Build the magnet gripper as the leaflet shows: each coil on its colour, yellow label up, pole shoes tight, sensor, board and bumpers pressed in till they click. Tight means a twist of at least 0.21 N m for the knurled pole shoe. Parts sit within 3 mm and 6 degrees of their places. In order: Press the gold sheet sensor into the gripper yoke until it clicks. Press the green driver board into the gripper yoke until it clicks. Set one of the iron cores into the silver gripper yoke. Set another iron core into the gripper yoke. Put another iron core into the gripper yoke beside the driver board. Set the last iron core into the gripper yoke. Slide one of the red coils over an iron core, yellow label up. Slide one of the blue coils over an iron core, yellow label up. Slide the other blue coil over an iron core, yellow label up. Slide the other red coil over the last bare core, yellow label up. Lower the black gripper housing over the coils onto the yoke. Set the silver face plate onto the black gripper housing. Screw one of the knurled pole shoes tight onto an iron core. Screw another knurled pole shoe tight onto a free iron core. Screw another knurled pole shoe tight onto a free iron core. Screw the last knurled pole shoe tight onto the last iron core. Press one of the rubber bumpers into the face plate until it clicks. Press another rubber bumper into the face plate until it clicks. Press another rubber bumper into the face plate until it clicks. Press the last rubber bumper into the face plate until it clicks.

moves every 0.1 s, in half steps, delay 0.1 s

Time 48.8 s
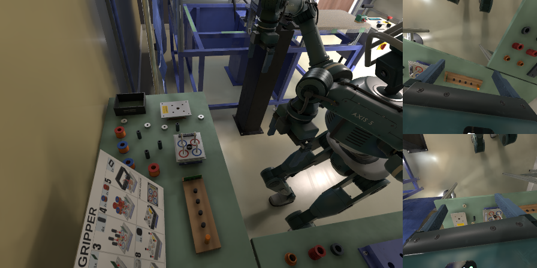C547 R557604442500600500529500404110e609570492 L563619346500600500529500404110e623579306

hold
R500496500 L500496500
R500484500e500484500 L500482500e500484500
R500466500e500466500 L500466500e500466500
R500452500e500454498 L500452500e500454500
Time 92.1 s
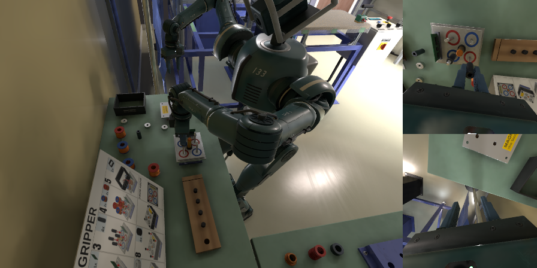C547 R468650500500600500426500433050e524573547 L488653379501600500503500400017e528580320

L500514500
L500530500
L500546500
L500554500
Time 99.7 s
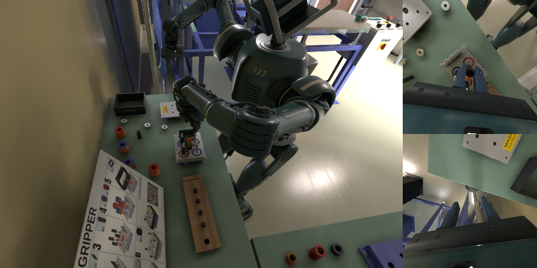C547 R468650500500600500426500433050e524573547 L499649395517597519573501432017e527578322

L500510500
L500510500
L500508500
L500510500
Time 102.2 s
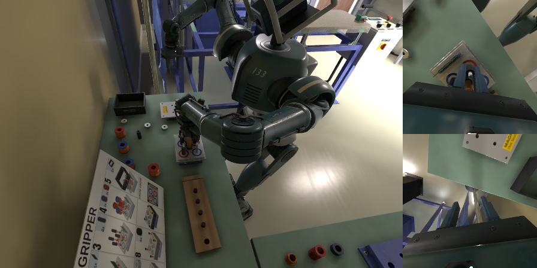C547 R468650500500600500426500433050e524573547 L499666395516597518573500432018e523586324

hold
hold
R500500500500500500488
R502492492 L500488500
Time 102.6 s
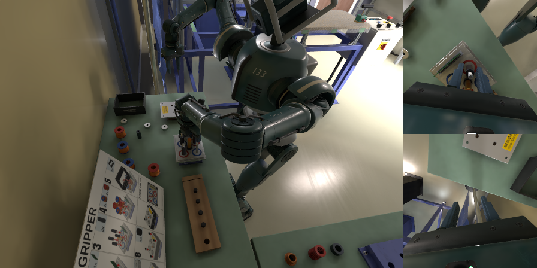C547 R468650500500600500426500433047e524573547 L499666395516597518573500432029e523586324

R504484478498500499500 L500470500
R508480450497498497500 L498442499499500502500
R511484424497498495500 L499422498
R511492410495498495500 L505418483497500503500
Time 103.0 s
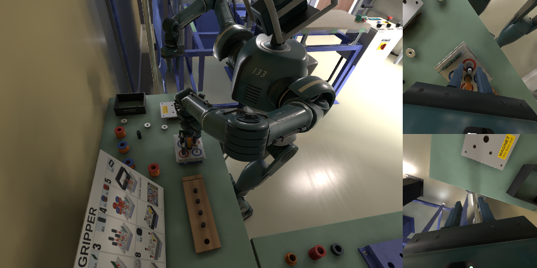C547 R469647493501600498426500432038e522575547 L499658395515597518573501432029e524583323

R504498407495496495500 L514426466495500503500e543452475
R498500414495496495500 L520444454495500505500
R487504430495498496500e402672464 L521468448495500503500
R482506439497500497500e415646447 L522488444498500501500
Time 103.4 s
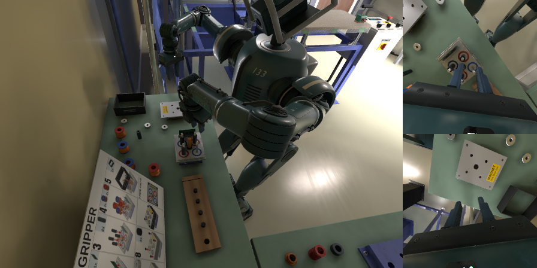C547 R470646475505600495428500431038e503595545 L502644388512598515573501432029e532574319

R480504440497500497500e430598440 L525496443498500501500
R473508428497498497500e428562432 L529498429495500503500
R462512414495498496500e426540423 L536500412493500504500
R452514405495496496500e427520421 L541502399495500505500
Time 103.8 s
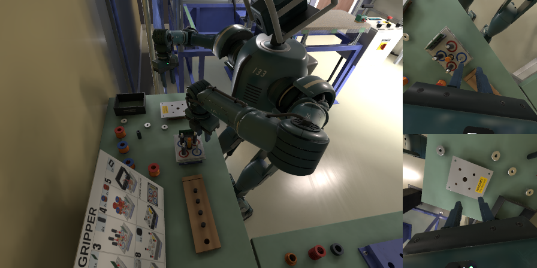C547 R464648459508599492428500431038e483621529 L509643372510599512573501432029e548574307

R447514404493496494500e433502421 L545500394495500505500
R444516405493498494500e442488427 L544500396493500504500
R442516406493498496500e447484422 L542500398493500504500
R441518408493498496500e455494418 L542500398493500504500
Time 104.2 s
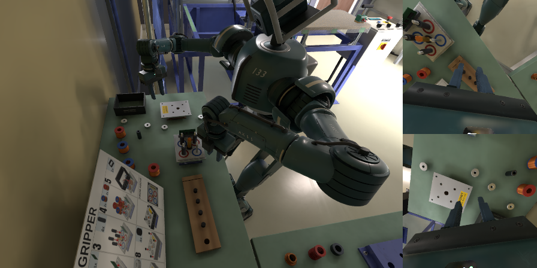C547 R452651439512599489430501429038e470620512 L518643351506599508573501432029e570580297

R442518406493498496500 L544500396493500504500
R442520406493498496500 L544500396493500504500
R441522408493498496500 L545500394493500504500
R449538423493498496500 L542500398493500504500
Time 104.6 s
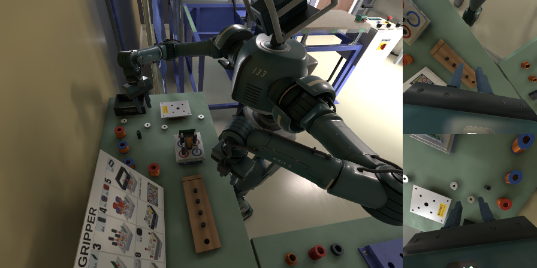C547 R442654421516598487431501428038e464621498 L526643332503600505573501432029e588587295

R462558443 L540500403493500504500
R478564469496500499500 L534500418493500502500
R491554489 L526500439
R496534499 L515498463496500501500
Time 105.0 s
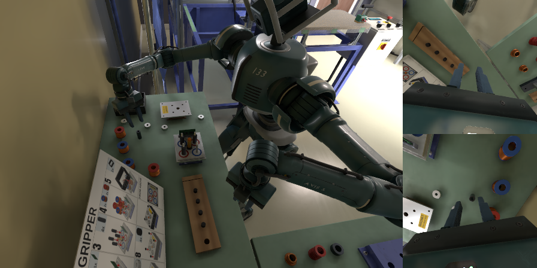C547 R436665411518597485432501427038e462624485 L534643314500600502573501432029e605598296

hold
hold
hold
hold
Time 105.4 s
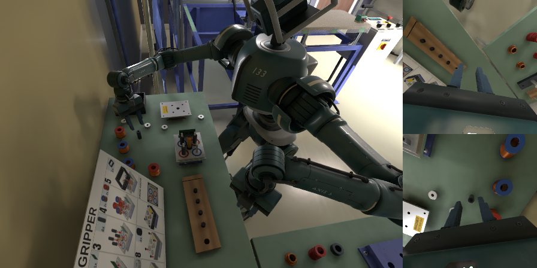C547 R436667411518597484432501427038e463625485 L535643311500600500573500432029e608600297

R500514500500500500494
R501530498
R501548498498500501500
R499556498
R500552500
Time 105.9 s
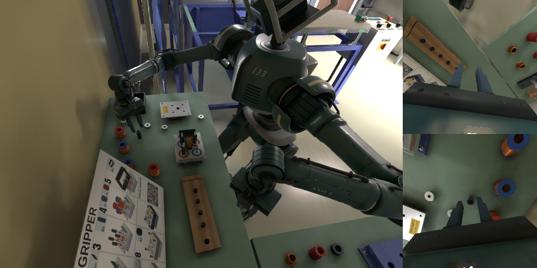C547 R436673410518597483432500427032e464628485 L535643311500600500573500432029e608600297

R500538500
R500520500
hold
hold
